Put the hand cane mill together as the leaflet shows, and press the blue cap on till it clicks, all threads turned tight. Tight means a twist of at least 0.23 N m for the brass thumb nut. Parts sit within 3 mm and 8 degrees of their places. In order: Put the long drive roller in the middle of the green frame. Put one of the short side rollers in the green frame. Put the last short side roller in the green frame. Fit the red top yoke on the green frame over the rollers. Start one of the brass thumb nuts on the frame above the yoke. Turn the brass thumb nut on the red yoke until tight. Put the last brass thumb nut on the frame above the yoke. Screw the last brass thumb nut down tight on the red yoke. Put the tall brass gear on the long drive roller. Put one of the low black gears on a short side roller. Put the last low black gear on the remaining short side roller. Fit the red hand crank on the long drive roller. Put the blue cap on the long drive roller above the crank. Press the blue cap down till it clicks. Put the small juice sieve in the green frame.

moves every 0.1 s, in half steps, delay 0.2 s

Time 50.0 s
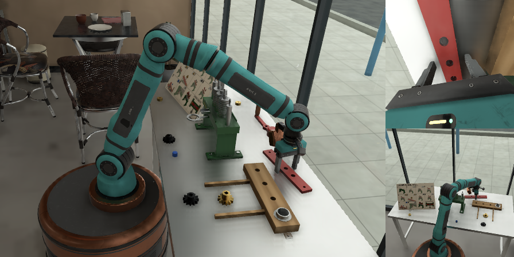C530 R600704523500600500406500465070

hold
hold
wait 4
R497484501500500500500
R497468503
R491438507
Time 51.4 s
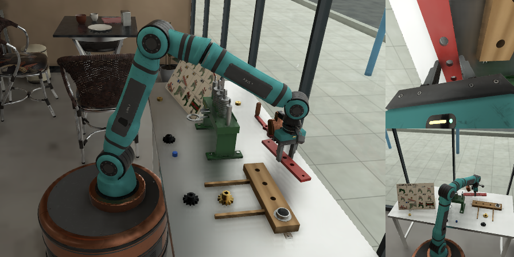C530 R596691526500600500406500466044

R427390560500506500500
R428388558500506500500
R426388560500506500500
R427388559
R428388560500506500500
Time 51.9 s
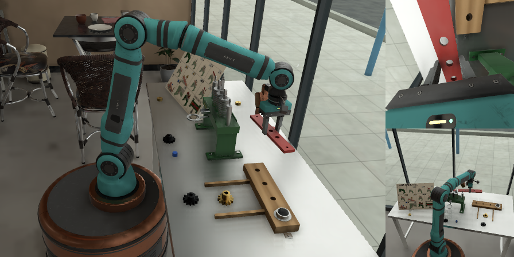C530 R581668538500600500404500471044

R428388560500506500500
R427388558501506498500
R426390559501506498500
R427390559500506500500
R427390560500506500500
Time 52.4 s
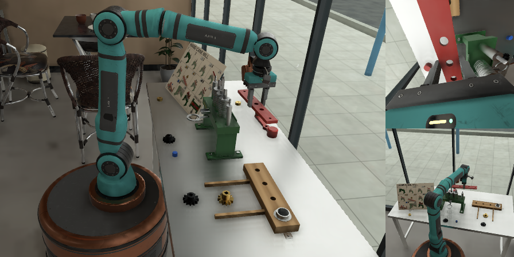C530 R566646550500600500403500475044

R428388559500506500500
R427392559500506500500
R423410561500506500500
R423432563500506500500
R427462559500506500500
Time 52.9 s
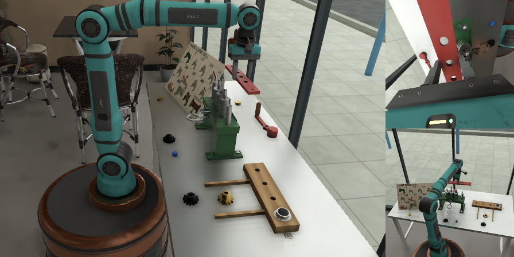C530 R550624563500600500402500480044

R435484553
R455514534500504500500
R474536520
R490540509
R497530504
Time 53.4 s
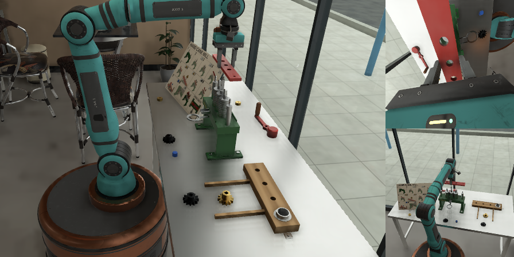C530 R537620574500600499401500484044

R498512502
hold
hold
hold
hold
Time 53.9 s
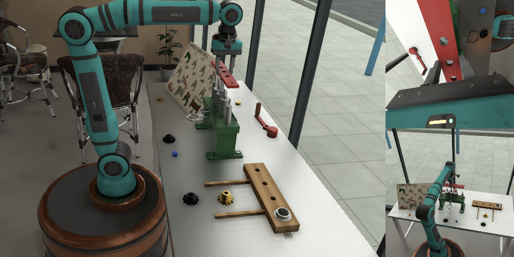C530 R536626574500600500401500484044

hold
hold
hold
hold
R498494498
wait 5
R496494501502498500500
R496496501
R496502501
R498504500
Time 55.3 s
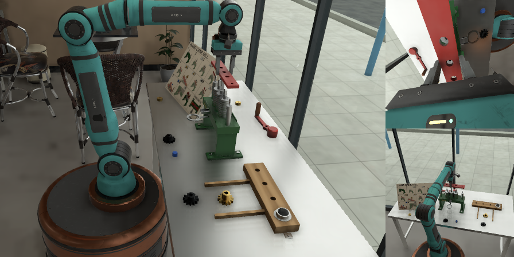C530 R536627574500600500401500484044

R498506500
R498506500
R498506500
R498508500
R498506500
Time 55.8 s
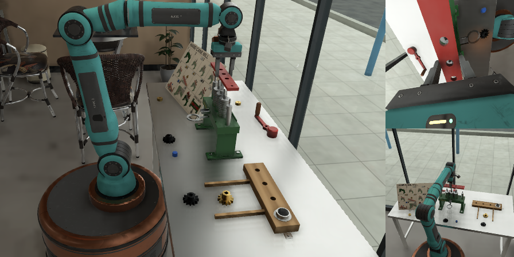C530 R536629574500600500401500483044

R498506500
R498506500
R498506500
R498506500
R496506501
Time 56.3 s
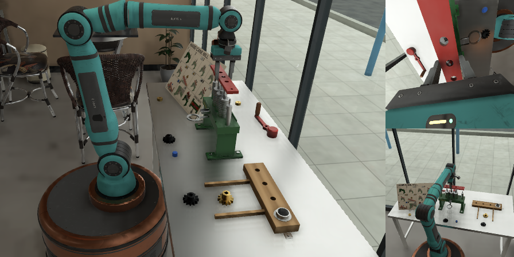C530 R536632574500600500401500483044

R496506501
R498508502
R498506500
R498506500
R498506500
